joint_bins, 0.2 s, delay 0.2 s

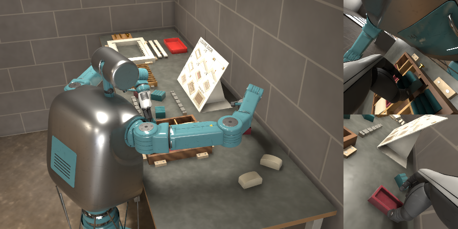R joints 107 46 -87 69 106 -62 -26, 668 -272 72, -1 0 -100, 70 72 0, 37, tips 15 11 124, 15 82 126, 7 43 74. L joints 103 39 -80 129 114 -55 -36, 330 13 92, 3 -19 -98, 49 86 -15, 16, tips 16 -25 124, 15 -68 125, 6 -44 63. Torso joints 176. Base. Camera -568 -1072 978, 60 61 -52, 71 -70 -2

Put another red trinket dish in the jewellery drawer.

126 128 128 128 128 129 127 97 128 128 128 128 128 128 128 128 128 127 127 128 128 129 127 125 3 128 128 128 128 128 128 128 128 128 128 128 128 128
